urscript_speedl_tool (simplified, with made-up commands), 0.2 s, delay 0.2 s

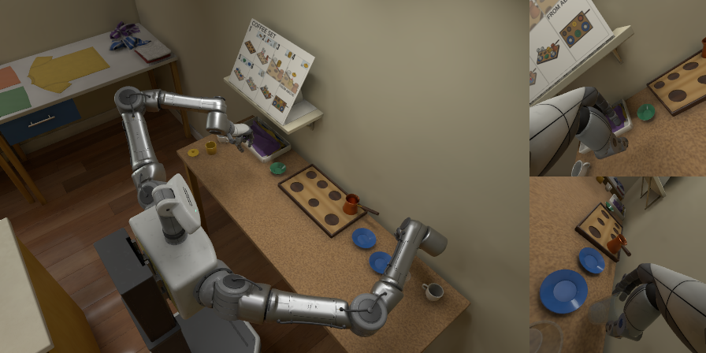R 521 1253 784, 25 97 8, -34 1 94, 45, tips 13 19 134, 26 80 136, 7 81 135, -11 47 60. L -100 1146 1227, 6 100 6, -74 8 -67, 13, tips 15 -30 134, 16 -72 136, 7 -47 80, -11 -44 72. Base. Camera 1360, -1 74 68, 100 1 0

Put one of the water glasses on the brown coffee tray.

right: speedl(in_tool([0.120, 0.109, -0.032, 0.07, 0.02, 0.19]), a=5)
right: rq_move(179)
right: set_thumb([0.000, 0.000, 0.000])
right: set_index([0.000, 0.000, 0.000])
right: set_middle([0.000, 0.000, 0.000])
right: set_ring([0.000, 0.000, 0.000])
left: speedl(in_tool([0.000, 0.000, 0.000, 0.00, 0.00, 0.00]), a=5)
left: rq_move(223)
left: set_thumb([0.000, 0.000, 0.000])
left: set_index([0.000, 0.000, 0.000])
left: set_middle([0.000, 0.000, 0.000])
left: set_ring([0.000, 0.000, 0.000])
set_base([0.000, 0.000, 0.00])
